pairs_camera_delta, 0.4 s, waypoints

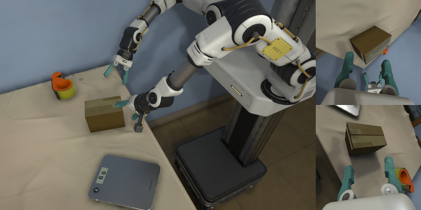R -178 -114 980, -38 92 3, -80 -32 -51, 72. L -114 21 857, -64 23 73, -70 -58 -43, 65. Camera 784, 0 -68 -73

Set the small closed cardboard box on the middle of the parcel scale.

R: position x=-3 y=+8 z=+8 rotation rx=+2.5 ry=-3.5 rz=-0.2 | L: position x=-10 y=+3 z=+8 rotation rx=+3.0 ry=-2.7 rz=-2.3
